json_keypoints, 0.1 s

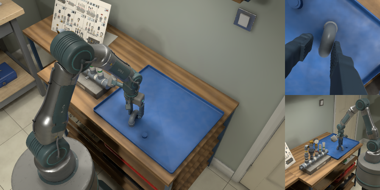R 455 -47 71, -1 0 -100, -24 97 0, 40. Base. Camera -138 -607 1209, 48 40 -78, 65 -76 1
{"arm": {"points": [456.2, -46.4, 190.8, 462.3, -75.8, 70.8, 448.0, -17.5, 70.8]}, "base": [0.0, 0.0, 0.000]}

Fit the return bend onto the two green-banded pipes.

{"arm": {"points": [455.0, -47.2, 177.5, 462.5, -76.6, 57.6, 448.1, -18.3, 57.4]}}
